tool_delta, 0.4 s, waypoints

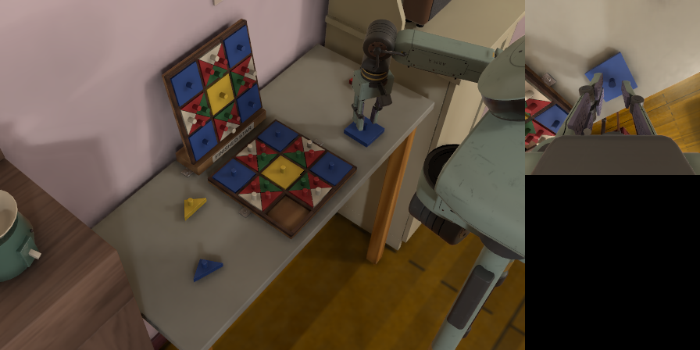R 250 1081 1068, 0 100 0, 96 0 28, 30. Base. Camera 1133, -1 77 63, 100 1 0

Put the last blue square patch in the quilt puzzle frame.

R499500516500500500471 B500500500
